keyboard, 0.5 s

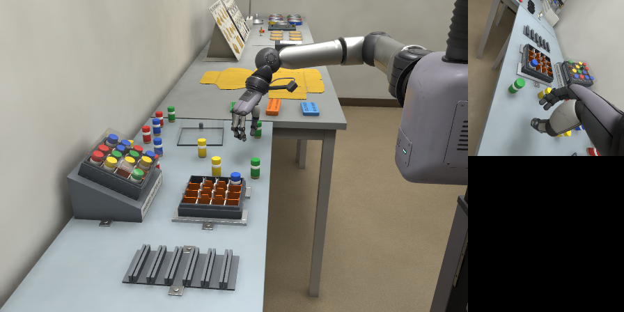R 34 443 1053, 1 100 -2, -69 0 -72, 26, tips 13 20 104, 20 59 106, 5 59 105, -8 34 55. Base. Camera 533, 0 43 90, 100 0 0

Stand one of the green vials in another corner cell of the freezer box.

> d23 f3 w111 i1 q5
